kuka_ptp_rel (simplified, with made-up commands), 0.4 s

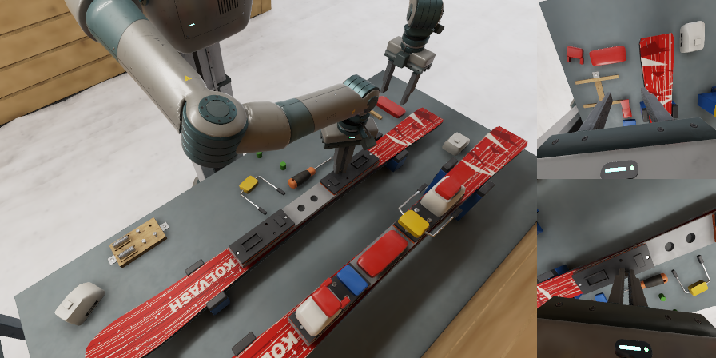R joints 76 2 -102 88 77 -77 -60, 530 103 110, 0 0 -100, -52 -85 0, 9. L joints 89 74 -115 120 76 -68 -42, 448 434 146, 0 0 -100, 100 0 0, 68. Torso joints 891. Base. Camera 833 -361 801, -48 33 -81, 62 78 -4

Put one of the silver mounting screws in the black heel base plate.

R: PTP_REL {A1 -3.49, A2 0.39, A3 4.68, A4 0.00, A5 -3.51, A6 -4.50, A7 48.60}
R: GRIP(0.0)
L: PTP_REL {A1 0.02, A2 0.03, A3 0.01, A4 0.05, A5 -0.01, A6 -0.03, A7 0.02}
